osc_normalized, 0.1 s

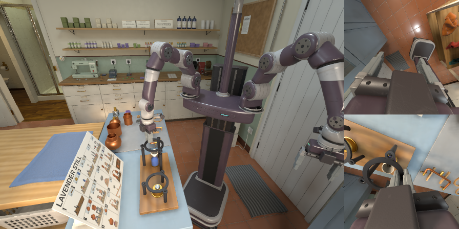R 405 -279 1018, 0 0 -100, -33 -94 0, 14. L 332 458 1115, 0 0 -100, 0 -100 0, 94. Base. Camera 966 200 1585, -76 -44 -48, -50 86 1

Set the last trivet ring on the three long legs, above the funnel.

[0.000, -0.002, -0.025, 0.000, 0.000, 0.000, 1.00, 0.000, 0.000, 0.000, 0.000, 0.000, 0.000, -1.00, 0.000, 0.000, 0.000]
